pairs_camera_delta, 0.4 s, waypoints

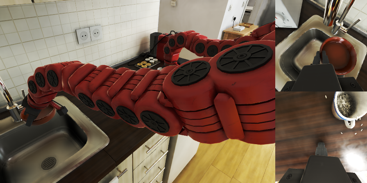R 181 -34 1007, -1 82 57, 87 -28 42, 0. L -406 114 625, -57 59 57, 6 -67 74, 7. Camera 1459, 1 -82 -57

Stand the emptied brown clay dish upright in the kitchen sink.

R: position x=+0 y=-28 z=-20 rotation rx=+0.0 ry=-0.1 rz=+0.1 grip=+1 | L: position x=+0 y=-1 z=+0 rotation rx=+0.2 ry=+0.0 rz=+0.0 grip=-7
